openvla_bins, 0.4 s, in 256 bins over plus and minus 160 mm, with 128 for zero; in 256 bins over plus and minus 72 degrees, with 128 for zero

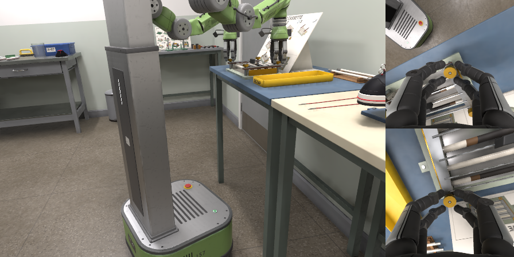R 395 -316 1258, 6 93 35, 5 -35 93, 17, tips 18 -16 147, 18 16 147, -18 16 147, -18 -16 147. L 201 -376 1448, 6 93 35, 30 -35 89, 17, tips 18 17 147, 18 -16 147, -18 -16 147, -18 16 147. Base. Camera 1055, -6 -94 -35

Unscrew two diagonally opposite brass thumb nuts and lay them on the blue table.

128 127 128 134 213 160 11 128 133 128 128 124 128 128 124 128 128 132 128 128 128 128 133 213 159 9 128 123 128 128 133 128 128 133 128 128 123 128 128 128 128
